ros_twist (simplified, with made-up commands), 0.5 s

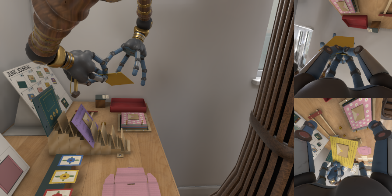R 583 -144 241, 21 46 -86, -62 74 25, 195, tips 0 -109 179, 109 0 179, 0 109 179, -109 0 179. L 639 0 256, -34 -86 -39, 53 17 -83, 1, tips 0 10 178, 11 0 178, 0 -10 178, -11 0 178. Base. Camera 318 795 434, 15 -94 -30, -98 -18 6

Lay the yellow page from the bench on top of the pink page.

right_twist: {linear: {x: 0.005, y: 0.006, z: -0.005}, angular: {x: 0.07, y: 0.02, z: -0.10}}
right_gripper: {position: 0.195}
right_thumb: {thumb_x: 0.000, thumb_y: 0.000, thumb_z: 0.000}
right_index: {index_x: 0.000, index_y: 0.000, index_z: 0.000}
right_middle: {middle_x: 0.000, middle_y: 0.000, middle_z: 0.000}
right_ring: {ring_x: 0.000, ring_y: 0.000, ring_z: 0.000}
left_twist: {linear: {x: 0.004, y: -0.086, z: -0.017}, angular: {x: 0.04, y: -0.53, z: -0.34}}
left_gripper: {position: 0.000}
left_thumb: {thumb_x: 0.000, thumb_y: 0.000, thumb_z: 0.000}
left_index: {index_x: 0.002, index_y: 0.000, index_z: 0.002}
left_middle: {middle_x: 0.000, middle_y: 0.000, middle_z: 0.000}
left_ring: {ring_x: 0.000, ring_y: 0.002, ring_z: 0.000}
cmd_vel: {linear: {x: 0.000, y: 0.000}, angular: {z: 0.000}}
